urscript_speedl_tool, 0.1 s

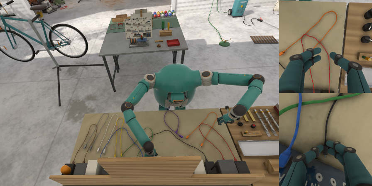R -23 1169 389, 5 100 2, 82 -6 57, 9, tips 0 -14 146, 12 10 147, -12 13 147. L 532 1043 590, -4 97 22, 100 5 -1, 22, tips 0 20 145, 12 -19 146, -12 -19 146. Base. Camera 2038, -7 74 67, 100 10 0

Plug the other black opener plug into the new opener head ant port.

speedl(in_tool([0.000, 0.000, 0.000, 0.00, 0.00, 0.00]), a=5) # right
rq_move(255) # right
set_thumb([0.000, 0.052, -0.020]) # right
set_index([0.000, -0.028, -0.008]) # right
set_middle([0.000, -0.039, -0.012]) # right
speedl(in_tool([0.000, 0.000, 0.000, 0.00, 0.00, 0.00]), a=5) # left
rq_move(210) # left
set_thumb([0.000, 0.000, 0.000]) # left
set_index([0.000, 0.000, 0.000]) # left
set_middle([0.000, 0.000, 0.000]) # left
set_base([0.000, 0.000, 0.00])
